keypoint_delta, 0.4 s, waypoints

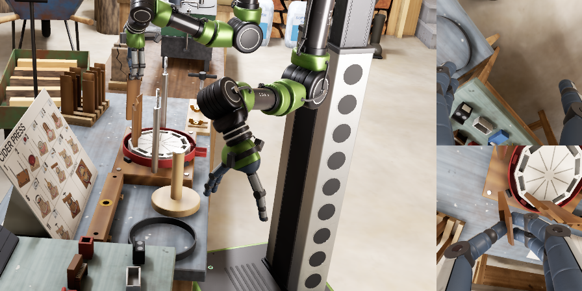R -211 658 1785, 2 100 -8, 43 -8 -90, 1, tips 0 -10 144, 12 8 146, -12 8 146. L 98 695 1129, 0 100 0, 77 0 -64, 126, tips 0 75 145, 12 -74 147, -12 -74 147. Base. Camera 905, 4 44 90, 100 -8 0

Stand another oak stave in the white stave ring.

R548515461507500494508500505t500523487i500482491m500482491 L500500500 B500500500
